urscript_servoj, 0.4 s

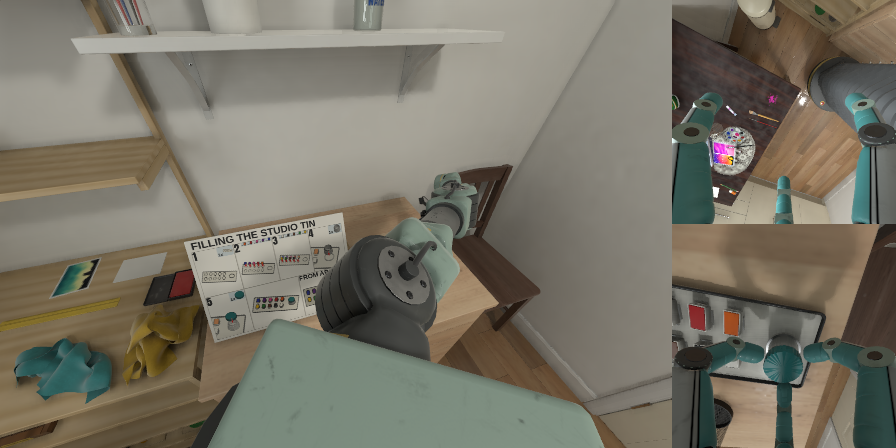R joints 118 121 -134 26 -102 82 -123, -139 -801 39, 0 0 -100, -99 -13 0, 47, tips 0 -32 132, 28 15 133, -27 16 133. L joints -11 141 10 101 -68 92 -102, 398 389 466, 0 0 -100, 0 -100 0, 142, tips 0 82 147, 71 -41 147, -71 -41 147. Torso joints 443. Base. Head -74 42. Camera 44 -82 686, 20 -71 -67, -96 -27 0
servoj([2.0543, 2.1179, -2.3306, 0.4562, -1.7801, 1.4277, -2.1445]) # right
rq_move(170) # right
set_thumb([0.000, -0.032, 0.132]) # right
set_index([0.028, 0.015, 0.133]) # right
set_middle([-0.027, 0.016, 0.133]) # right
servoj([-0.1962, 2.4608, 0.1712, 1.7601, -1.1934, 1.5997, -1.7886]) # left
rq_move(0) # left
set_thumb([0.000, 0.082, 0.147]) # left
set_index([0.071, -0.041, 0.147]) # left
set_middle([-0.071, -0.041, 0.147]) # left
set_torso([0.443])
set_base([0.000, 0.000, 0.0000])
set_head([-1.2996, 0.7337])

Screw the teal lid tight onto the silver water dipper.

servoj([2.0555, 2.1173, -2.3314, 0.4546, -1.7803, 1.4281, -2.1448]) # right
rq_move(194) # right
set_thumb([0.000, -0.023, 0.133]) # right
set_index([0.019, 0.011, 0.133]) # right
set_middle([-0.025, 0.014, 0.133]) # right
set_base([0.000, 0.000, 0.0001])
